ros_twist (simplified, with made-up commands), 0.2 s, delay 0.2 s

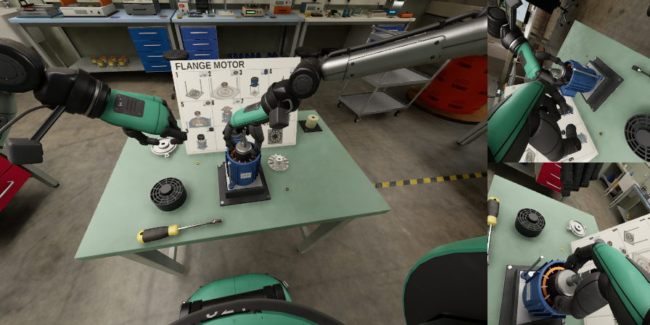R 448 -70 170, -2 1 -100, 51 86 0, 46, tips 15 17 124, 23 78 125, 6 78 125, -10 40 65, -21 39 58. L 441 112 219, 37 -4 -93, 9 100 0, 12, tips 17 -28 106, 18 -66 108, 7 -44 74, -10 -40 66, -21 -39 60. Base. Head -9 42. Camera 139 -14 483, 63 -12 -77, -16 -99 2

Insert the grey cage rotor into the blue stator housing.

right_twist: {linear: {x: 0.000, y: 0.000, z: 0.044}, angular: {x: 0.00, y: 0.00, z: 0.00}}
right_gripper: {position: 0.048}
right_thumb: {thumb_x: 0.000, thumb_y: 0.000, thumb_z: 0.000}
right_index: {index_x: 0.000, index_y: 0.000, index_z: 0.000}
right_middle: {middle_x: 0.000, middle_y: 0.005, middle_z: 0.001}
right_ring: {ring_x: 0.000, ring_y: 0.000, ring_z: 0.000}
right_little: {little_x: 0.000, little_y: 0.000, little_z: 0.000}
left_twist: {linear: {x: 0.000, y: 0.000, z: 0.000}, angular: {x: 0.00, y: 0.00, z: 0.00}}
left_gripper: {position: 0.012}
left_thumb: {thumb_x: 0.000, thumb_y: 0.000, thumb_z: 0.000}
left_index: {index_x: 0.000, index_y: 0.000, index_z: 0.000}
left_middle: {middle_x: 0.000, middle_y: 0.000, middle_z: 0.000}
left_ring: {ring_x: 0.000, ring_y: 0.000, ring_z: 0.000}
left_little: {little_x: 0.000, little_y: 0.000, little_z: 0.000}
cmd_vel: {linear: {x: 0.000, y: 0.000}, angular: {z: 0.00}}
head: {pan: 0.00, tilt: 0.00}
